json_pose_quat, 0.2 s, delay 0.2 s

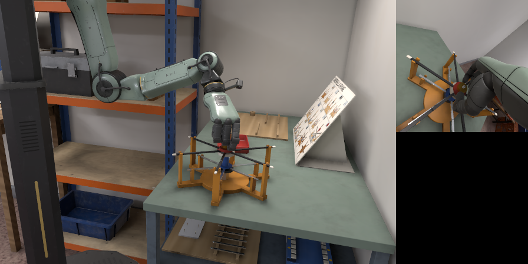R 387 -386 114, -2 -3 -100, -23 -97 3, 18, tips 23 30 128, 23 82 131, 8 52 88, -14 49 78. Base. Camera -128 -1138 470, 46 83 -32, 88 -48 3
{"arm": {"position": [0.387, -0.386, 0.114], "rotation": [0.015, 0.993, -0.116, -0.008], "gripper": 0.018, "thumb": [0.023, 0.030, 0.128], "index": [0.023, 0.082, 0.131], "middle": [0.008, 0.052, 0.088], "ring": [-0.014, 0.049, 0.078]}, "base": [0.000, 0.000, 0.000]}

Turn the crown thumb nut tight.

{"arm": {"position": [0.389, -0.387, 0.115], "rotation": [0.018, 0.987, 0.159, 0.000], "thumb": [0.023, 0.030, 0.129], "index": [0.023, 0.083, 0.131], "middle": [0.008, 0.052, 0.090], "ring": [-0.014, 0.049, 0.080]}}
